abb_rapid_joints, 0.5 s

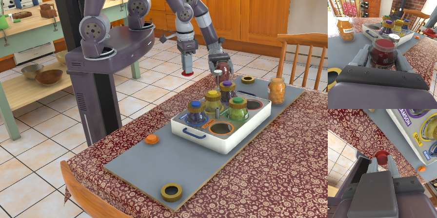R joints -24 16 28 107 -2 29 -10, 372 -52 167, 0 -2 -100, 59 -81 1, 30. L joints 19 42 77 42 -88 -79 -161, 481 102 96, 40 -90 -17, -91 -41 0, 70. Torso joints 709. Base. Camera 796 -1200 660, -38 79 -48, 92 38 -10
T_ROB_R: MoveAbsJ [-24.1,16.2,28.4,106.8,-1.5,29.0,-10.4], vmax, fine, tool0;
T_ROB_R: g_MoveTo 30.3;
T_ROB_L: MoveAbsJ [18.9,42.2,76.9,42.0,-88.3,-79.0,-161.1], vmax, fine, tool0;
T_ROB_L: g_MoveTo 69.5;
Set_torso [708.7];
Set_base [0.0,0.0,0.0];

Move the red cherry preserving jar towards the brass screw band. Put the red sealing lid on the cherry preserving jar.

T_ROB_R: MoveAbsJ [-37.6,28.7,20.8,88.8,-0.2,42.1,-24.0], vmax, fine, tool0;
T_ROB_R: g_MoveTo 19.7;
T_ROB_L: MoveAbsJ [20.8,38.4,80.8,45.7,-101.0,-83.1,-165.3], vmax, fine, tool0;
T_ROB_L: g_MoveTo 58.0;
Set_base [0.0,-0.1,0.0];
